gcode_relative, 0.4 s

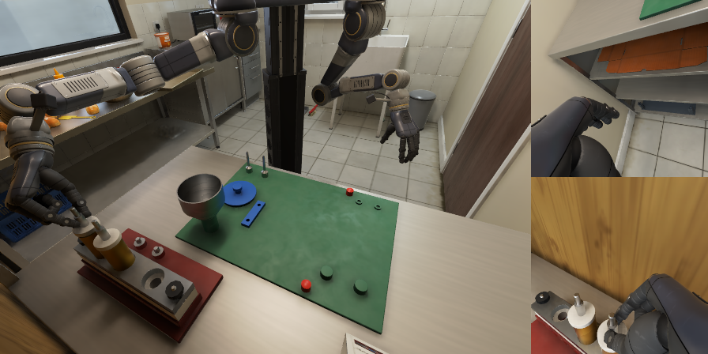R 514 -619 1004, 26 50 -82, 89 -46 1, 2, tips 17 33 124, 17 57 126, 6 45 63, -10 43 56, -22 42 51. L 302 269 833, -9 0 -100, -100 0 9, 96, tips 15 12 123, 21 -106 124, 4 -106 125, -13 -107 122, -28 -104 102. Base. Camera 898 -341 1321, -76 17 -63, 26 96 -6

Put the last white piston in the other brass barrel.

T1 G91 G1 X0.0 Y-0.1 Z-3.5 A0.0 B0.0 C0.0 S5.1
T1 M100 (thumb) -2.9 -18.7 5.5
T1 M100 (index) -3.0 18.4 6.2
